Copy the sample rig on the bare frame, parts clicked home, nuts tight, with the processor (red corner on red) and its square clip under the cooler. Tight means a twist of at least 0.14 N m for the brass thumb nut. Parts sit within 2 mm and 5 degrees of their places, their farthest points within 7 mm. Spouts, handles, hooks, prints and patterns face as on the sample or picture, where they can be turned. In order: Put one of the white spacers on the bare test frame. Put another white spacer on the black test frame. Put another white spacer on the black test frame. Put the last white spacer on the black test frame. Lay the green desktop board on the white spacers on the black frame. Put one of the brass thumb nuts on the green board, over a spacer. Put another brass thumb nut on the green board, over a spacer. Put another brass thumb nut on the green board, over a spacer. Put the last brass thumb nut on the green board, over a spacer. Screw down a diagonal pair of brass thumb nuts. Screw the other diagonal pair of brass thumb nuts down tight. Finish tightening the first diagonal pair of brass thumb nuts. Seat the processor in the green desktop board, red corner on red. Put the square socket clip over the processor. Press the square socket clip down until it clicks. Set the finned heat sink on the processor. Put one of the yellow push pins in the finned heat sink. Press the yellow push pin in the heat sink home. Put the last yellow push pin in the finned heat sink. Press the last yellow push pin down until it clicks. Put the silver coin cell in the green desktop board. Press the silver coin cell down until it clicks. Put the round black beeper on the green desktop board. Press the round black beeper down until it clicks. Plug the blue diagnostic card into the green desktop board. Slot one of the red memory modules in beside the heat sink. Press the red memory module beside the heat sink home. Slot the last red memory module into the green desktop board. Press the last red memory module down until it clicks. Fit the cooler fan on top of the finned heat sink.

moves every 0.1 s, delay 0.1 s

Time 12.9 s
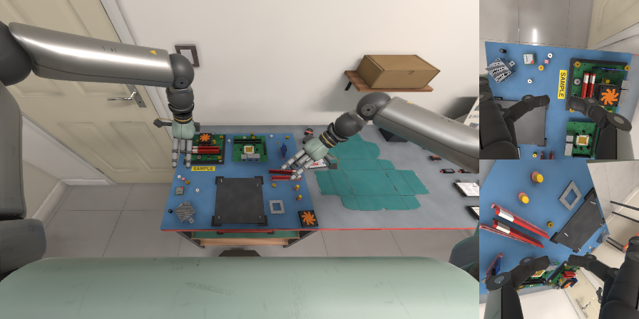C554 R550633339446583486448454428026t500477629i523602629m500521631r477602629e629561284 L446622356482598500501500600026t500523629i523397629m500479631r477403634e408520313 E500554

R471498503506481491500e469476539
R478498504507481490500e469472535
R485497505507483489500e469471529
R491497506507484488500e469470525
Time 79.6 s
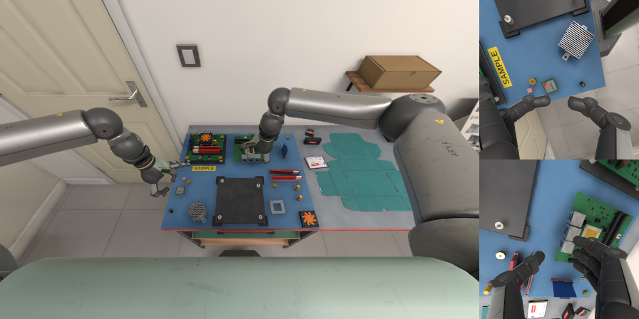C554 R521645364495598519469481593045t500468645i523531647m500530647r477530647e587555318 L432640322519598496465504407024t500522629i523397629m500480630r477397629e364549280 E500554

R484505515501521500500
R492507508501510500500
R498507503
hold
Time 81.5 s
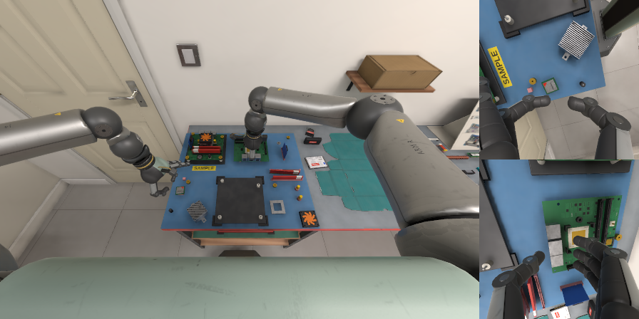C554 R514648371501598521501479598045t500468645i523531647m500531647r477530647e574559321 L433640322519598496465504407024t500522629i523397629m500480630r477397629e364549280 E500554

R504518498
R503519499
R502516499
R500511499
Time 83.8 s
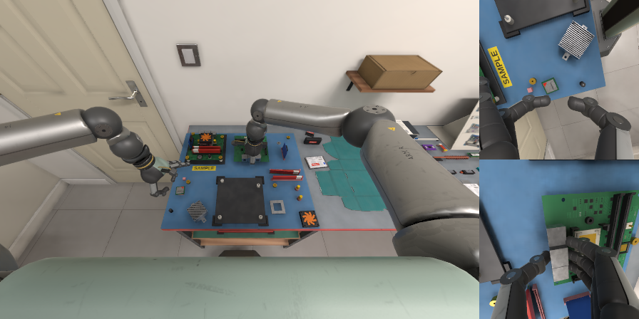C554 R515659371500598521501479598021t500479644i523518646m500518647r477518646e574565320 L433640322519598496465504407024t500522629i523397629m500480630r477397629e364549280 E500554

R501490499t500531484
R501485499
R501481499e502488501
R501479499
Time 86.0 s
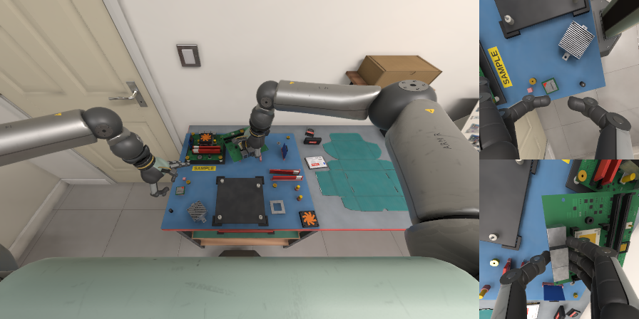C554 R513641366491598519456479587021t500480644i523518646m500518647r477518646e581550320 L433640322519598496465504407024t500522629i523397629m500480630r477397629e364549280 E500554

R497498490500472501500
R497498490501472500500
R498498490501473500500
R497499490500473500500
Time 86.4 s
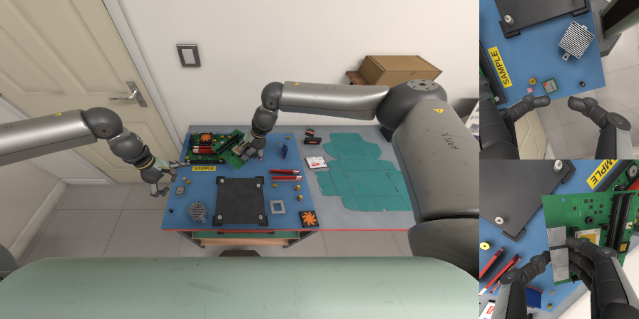C554 R511641362484598514425479562021t500480644i523518646m500518647r477518646e585549319 L433640322519598496465504407024t500522629i523397629m500480630r477397629e364549280 E500554

R498499490500473500500
R497499490500473501500
R497499490500473501500
R497499490501473500500
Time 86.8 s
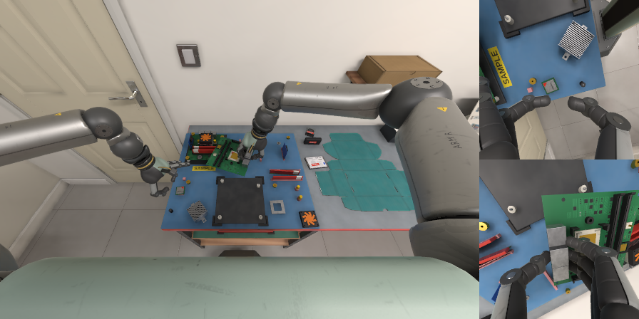C554 R510641358480598506406479528021t500480644i523518646m500518647r477518646e585548318 L433640322519598496465504407024t500522629i523397629m500480630r477397629e364549280 E500554

R497498490501472500500
R497498490500472500500
R497499491500473501500e488492502
R497499490500473501500
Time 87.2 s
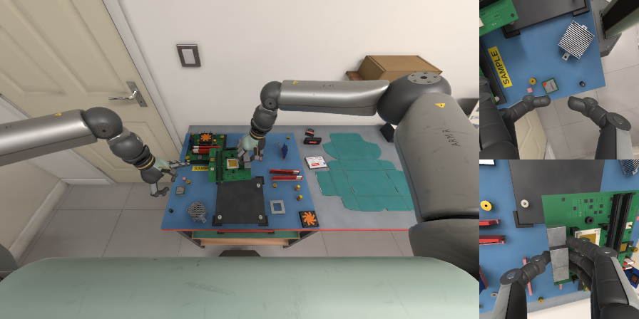C554 R508640354479598497403479487021t500480644i523518646m500518647r477518646e583546319 L433640322519598496465504407024t500522629i523397629m500480630r477397629e364549280 E500554

R497498490501473500500
R497498490500473500500
R497499490500473500500
R497499490500472501500
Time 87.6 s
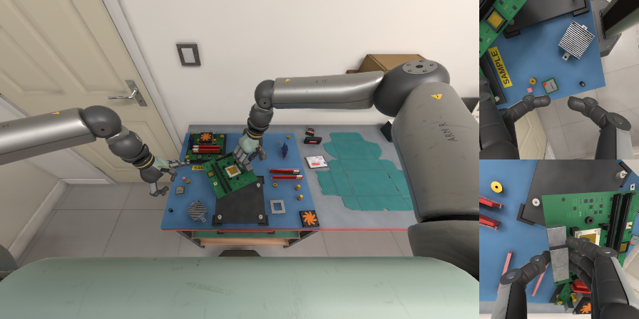C554 R506639350482598489416479450021t500480644i523518646m500518647r477518646e578541320 L433639322519598496465504407024t500522629i523397629m500480630r477397629e364549280 E500554

R496499490500472501500
R496499490500473500500
R496499489501473500500
R496500489501473500500e479490502
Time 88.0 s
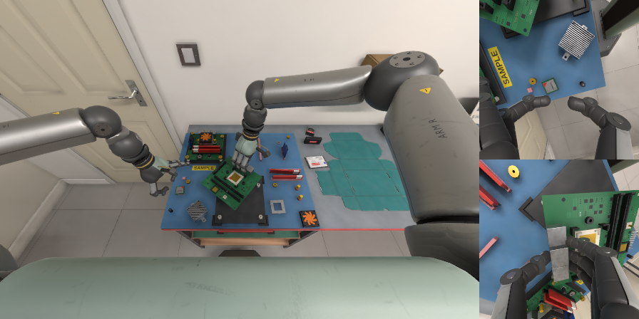C554 R504640346488598483443479420021t500480644i523518646m500518647r477518646e572538321 L433639322519598496465504407024t500522629i523397629m500480630r477397629e364549280 E500554

R497500490500473500500e478488501
R497500490500473500500
R497501490500473501500
R496502491500475501500
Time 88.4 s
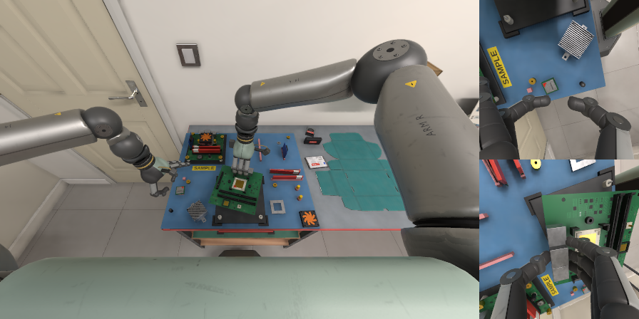C554 R503641342495598480480479404021t500480644i523518646m500518647r477518646e564534322 L433639322519598496465504407024t500522629i523397629m500480630r477397629e364549280 E500554

R497512490500484500500
R498520490500493500500
R499519493
R501513498
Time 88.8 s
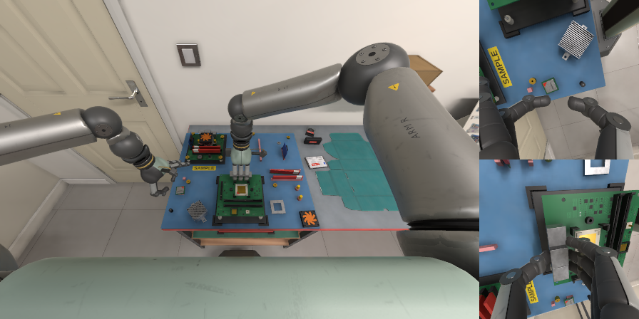C554 R501647338499598479500479402021t500480644i523518646m500518647r477518646e558536322 L433639322519598496465504407024t500522629i523397629m500480630r477397629e364549280 E500554

R501506499
hold
hold
R501498499
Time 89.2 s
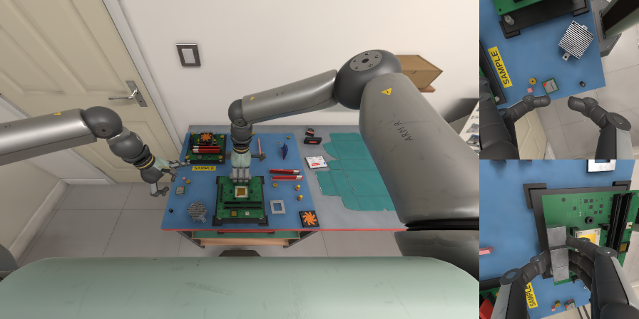C554 R501650338499598479500479402021t500480644i523518646m500518647r477518646e558538322 L433639322519598496465504407024t500522629i523397629m500480630r477397629e364549280 E500554

hold
hold
R502500501500500499500
R502502503500500498500
R501505502
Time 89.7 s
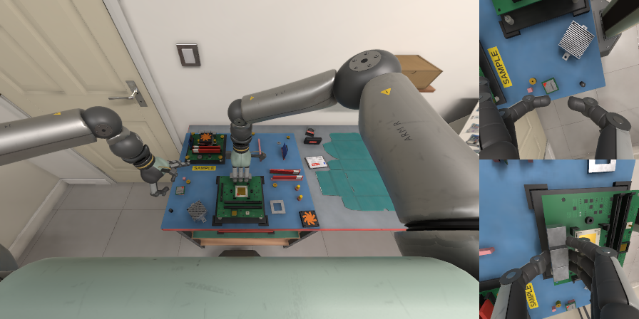C554 R501650339500598479499479402021t500480644i523518646m500518647r477518646e557538322 L433639322519598496465504407024t500522629i523397629m500480630r477397629e364549280 E500554

R501507500
R501507499
R501507499
R501507499t500530485i500483494r500482493
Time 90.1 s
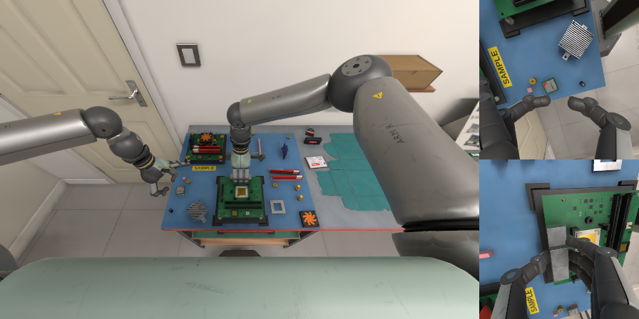C554 R501653339501598479499479402021t500480644i523518646m500518647r477518646e555540323 L433639322519598496465504407024t500522629i523397629m500480630r477397629e364549280 E500554

R501506499
R501505499
R501505498
R501503498
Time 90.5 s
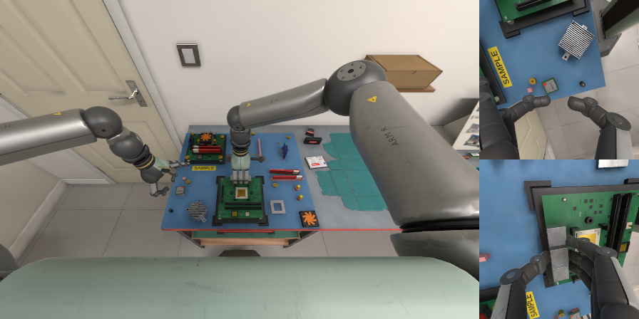C554 R502656339501598479499479402021t500480644i523518646m500518647r477518646e555542323 L433639322519598496465504407024t500522629i523397629m500480630r477397629e364549280 E500554

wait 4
Rt500516494i500491497m500490497r500491497
Rt500499500i500499500m500499500r500499500
Ri500501500m500501500r500501500
hold
Rt500500499i500501500m500501500r500501500
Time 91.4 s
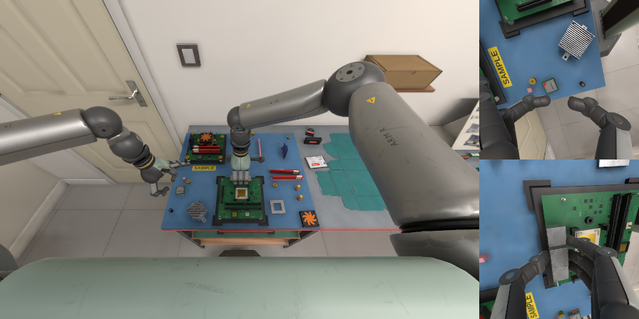C554 R501656339501598479499479402025t500477644i523520647m500519647r477519647e554543323 L433639322519598496465504407024t500522629i523397629m500480630r477397629e364549280 E500554

Rt500499500i500501500m500501500r500501500
Rt500495500i500505500m500505500r500505500
Rt500490501i500509500m500510500r500510500
Rt500490501m500509500r500509500
Rt500494501m500506500r500506500
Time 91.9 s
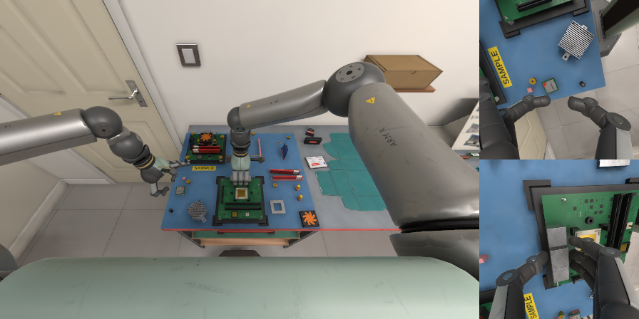C554 R502657339501598479499479402036t500472645i523526647m500526647r477526647e554543323 L433639322519598496465504407024t500522629i523397629m500480630r477397629e364549280 E500554

Rt500498500r500502500
hold
R501496499
R501491499501500500500
R501485499
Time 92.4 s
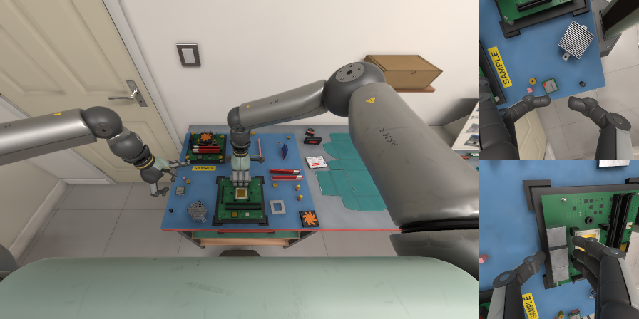C554 R501656339501598479499479402044t500468645i523529647m500530647r477530647e555543323 L433639322519598496465504407024t500522629i523397629m500480630r477397629e364549280 E500554

R501480499
R501480499
R501485499
R501491500
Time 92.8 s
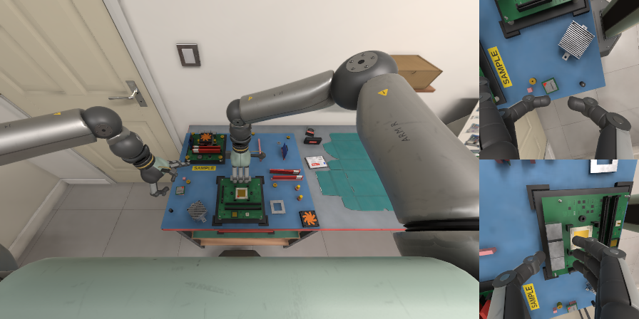C554 R501649339501598480499480402044t500468645i523529647m500530647r477530647e556538322 L433639322519598496465504407024t500522629i523397629m500480630r477397629e364549280 E500554

hold
hold
hold
Rt500498501i500504501m500502500r500504501
Rt500487504i500517502m500512503r500517502
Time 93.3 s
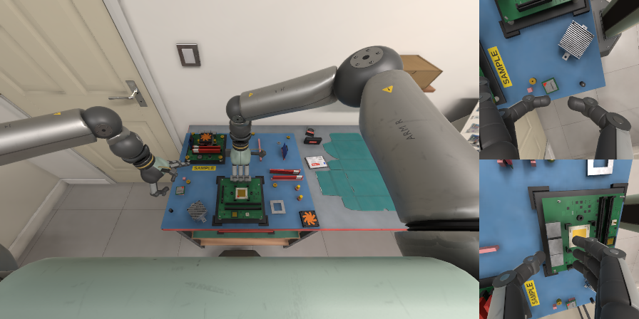C554 R501647339501598480499480402044t500468645i523529647m500530647r477530647e557537322 L433639322519598496465504407024t500522629i523397629m500480630r477397629e364549280 E500554

Rt500475504i500542500m500528503r500542500
Rt500464501i500557491m500538500r500557490
Rt500467498i500550485m500533497r500549485
Ri500535482r500530486
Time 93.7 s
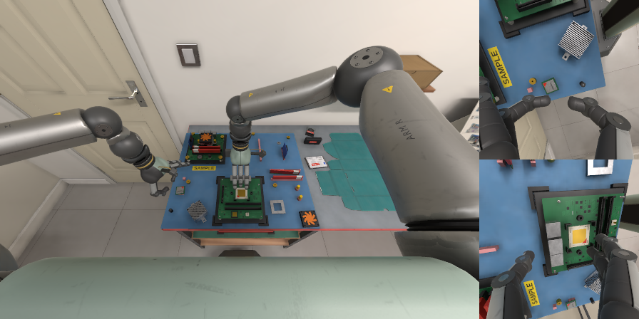C554 R501647339501598480499480402100t500443649i523576646m500560650r477576646e557537322 L433639322519598496465504407024t500522629i523397629m500480630r477397629e364549280 E500554

Rt500486496r500514491
Ri500511492r500510493
Rt500496498r500508494
R505499498500498500500t500501499m500497500r500506495 L502500501500503501500t500503500m500497500
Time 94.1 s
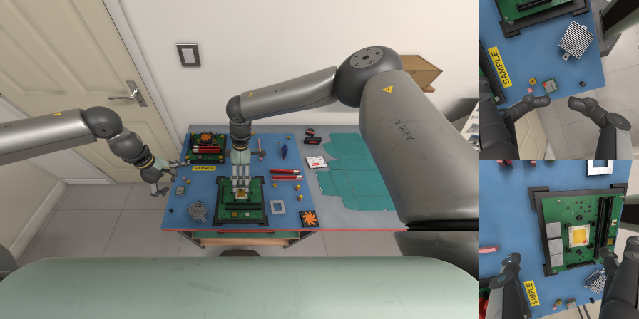C554 R501647339501598480499480402126t500426646i523602630m500573647r477598633e557537322 L433639322519598496465504407024t500522629i523397629m500480630r477397629e364549280 E500554

R511499498501493500500t500506500m500493500 L503501504501508501500
R521500498502486500500t500509500m500491500e507490499 L506504509502516503500
R534500496504476501500t500511499m500490499e515483497 L508507516504527505500
R547500495505468502500t500510499m500490499e530486496 L511510522506536505500
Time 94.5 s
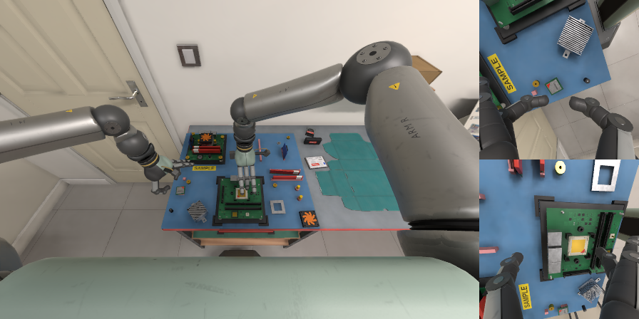C554 R508648339504598482514482403116t500432646i523601630m500565647r477600632e559535322 L434642325516599495448504414029t500524629i523397629m500477630r477397629e367549284 E500554

R557501494506461502500t500508499m500490499e546494494 L512511524507541505500
R558501494506459503500t500506500m500490500e552497491 L512514524508541504500
R557502493505460504500t500506500m500489500e557502487 L511518523508537503500
R547506494504469503500t500506500m500488499e550510487 L508523518506527502500
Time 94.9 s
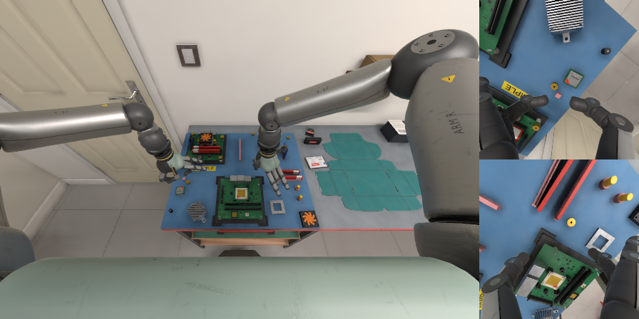C554 R531648336507600494566491425094t500441645i523601630m500553646r477599632e576531319 L438647336507600499409506459030t500524629i523397629m500477630r477397629e376549296 E500554

R530515496502483501500t500508500m500488494e531520493 L505527510503512501500
R516518498501493500500t500508500m500488490e517521497 L501526504
R505515499t500509500m500489487 L499519501
R500508499t500509497m500490489 L500509499
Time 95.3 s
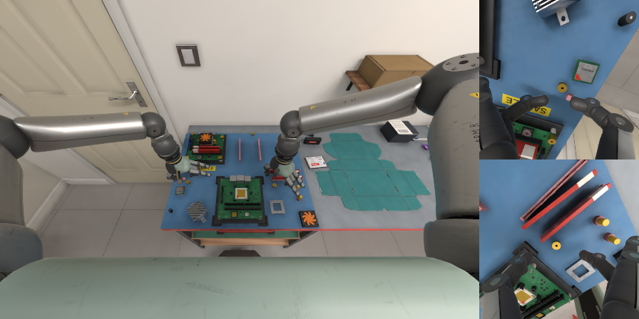C554 R542654335506600498581494442071t500449645i523601630m500537639r477599632e592536315 L440658340506600502403506475030t500524629i523397629m500477630r477397629e381553301 E500554

Rt500509494m500490493 L500503498
Rt500509491m500491497
Rt500509488m500497499
Rt500510488m500496500
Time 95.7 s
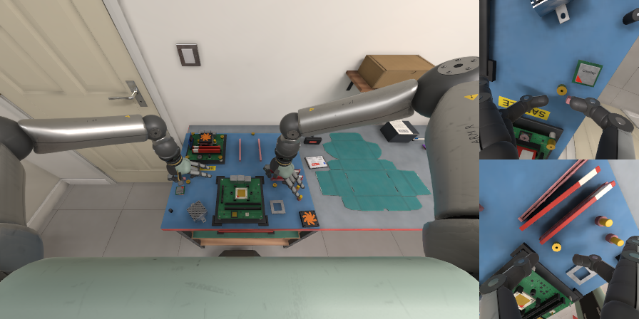C554 R542656335506600498581494442048t500460639i523601630m500526631r477599632e592538315 L440660340506600502404506474030t500524629i523397629m500477630r477397629e381555301 E500554

Rt500510492
Rt500508496
Rt500507499
Rt500496504i500501499m500496499
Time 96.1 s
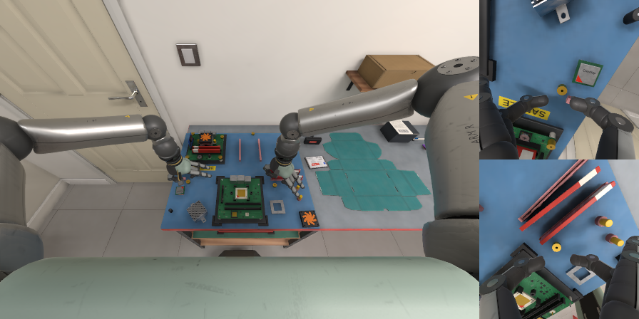C554 R542656335506600498581494442035t500471628i523601630m500523631r477599632e592538315 L440660340506600502404506474030t500524629i523397629m500477630r477397629e381555301 E500554

Rt500503501i500502498m500499500r500504496
Rm500501500 L500501498
Rm500502500 L500506498500501500500
L500511497
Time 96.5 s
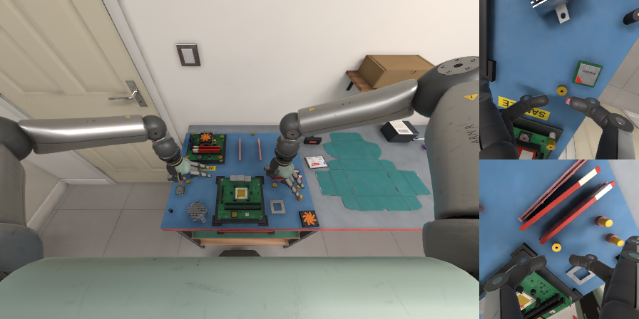C554 R542656335506600498581494442032t500473630i523601631m500522630r477600632e592538315 L440660340506600502404506474030t500524629i523397629m500477630r477397629e381555301 E500554

L500514497
L500514498
L500511499
L500506499
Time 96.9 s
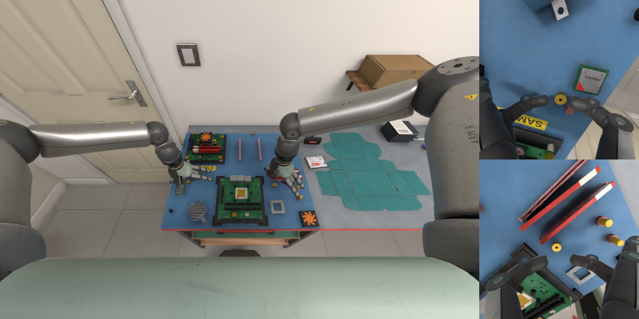C554 R542656335506600498581494442031t500475629i523601631m500523630r477600632e592538315 L440666340506600502403506475030t500524629i523397629m500477630r477397629e382558302 E500554

hold
hold
L501499499
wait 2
Lt500497500m500501500
L500499499t500493500m500505500
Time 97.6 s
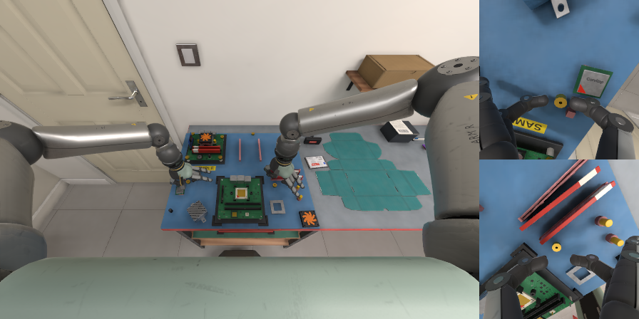C554 R542656335506600498581494442031t500475629i523601631m500523630r477600632e592538315 L440667340506600502403506475030t500524629i523397629m500477630r477397629e382559302 E500554

Lt500494500
Lm500505500
Lm500505500
Lt500498500m500505500
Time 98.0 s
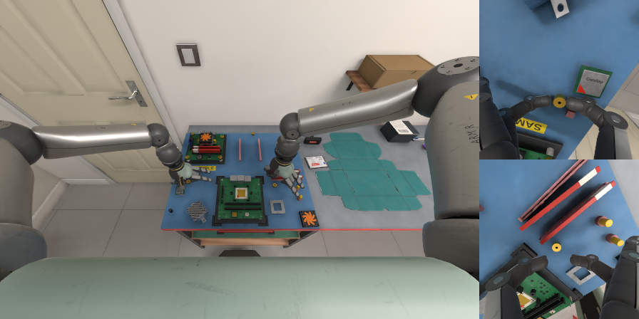C554 R542656335506600498581494442031t500475629i523601631m500523630r477600632e592538315 L440667340506600502403506475019t500519629i523397629m500482630r477397629e382559302 E500554

Lt500498500m500505500
Lt500497500m500505500
Lt500500499m500501499
Lt500499498i500503503m500504497r500503503
Lt500497498i500506505m500507496r500506505
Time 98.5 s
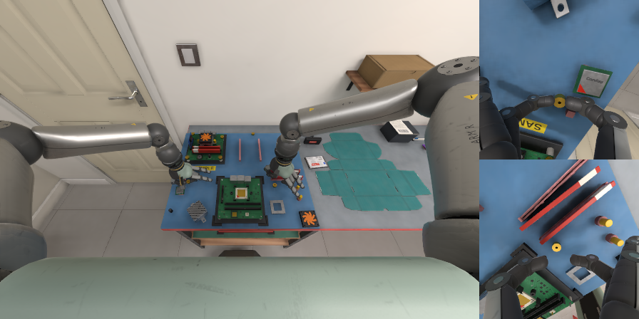C554 R542656335506600498581494442031t500475629i523601631m500523630r477600632e592538315 L440667340506600502403506475014t500518629i523397629m500486631r477397629e382559302 E500554

hold
L500498499t500495498i500506505m500507497r500506505
R500494499 L501493499i500506505r500506505
R501490499 L501487499t500494498i500507505m500507497r500507505
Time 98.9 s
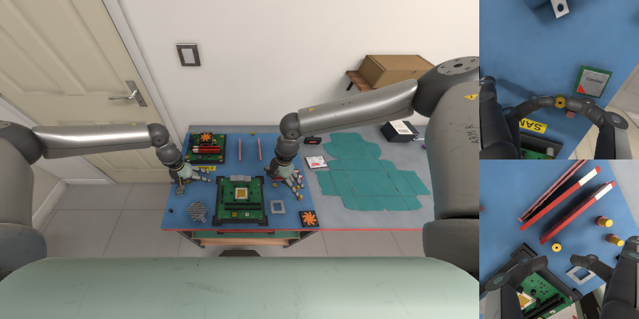C554 R542656335506600498581494442031t500475629i523601631m500523630r477600632e592538315 L440667340506600502403506475013t500518628i523403634m500487630r477403634e382559302 E500554

R501494499 L500482499i500507505r500507505e500489501
R500500499 L501479498
R500505499 L504479496500501500500i500505503m500508496r500506503
R501507499 L508482491500503500500
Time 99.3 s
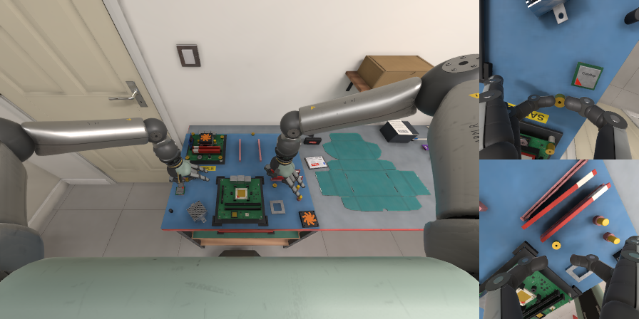C554 R542654335506600498581494442031t500475629i523601631m500523630r477600632e592537315 L440661340506600502403506475012t500517629i523410639m500487630r477410639e381556301 E500554

R501505499 L517486482500508500500
R500501499 L526492473500514500500i500503502r500506503
L536496463500521500500i500503502r500506503
L542499456500525500500e524501519
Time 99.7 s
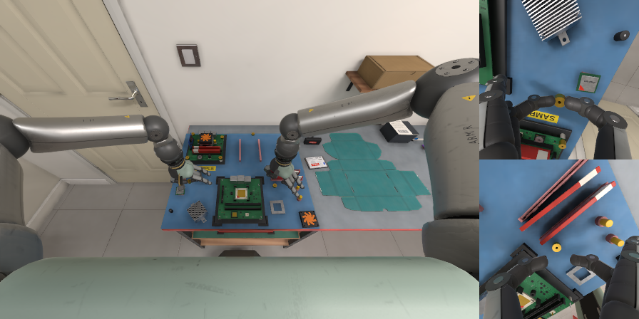C554 R542656335506600498581494442031t500475629i523601631m500523630r477600632e592539315 L447655332506600502401506487012t500517629i523414642m500487630r477416642e382553302 E500554

L546499452500527500500i500501500r500504502
L545499453500527500500
L542499456500525500500
L538500460500522500500i500502501
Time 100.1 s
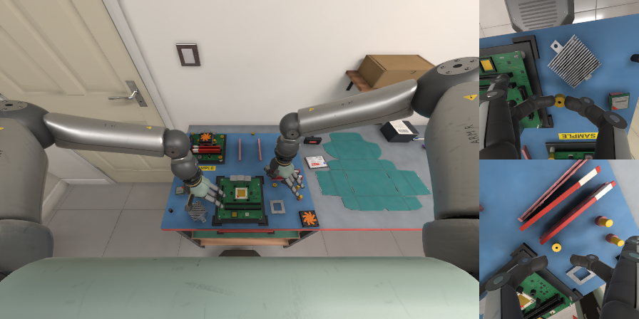C554 R542656335506600498581494442031t500475629i523601631m500523630r477600632e592538315 L465655313506600500403506525012t500517629i523417643m500487630r477422645e393554311 E500554

L530501468500517500500
L523503476500511500500i500504502
L513506485499506500500
L504507493
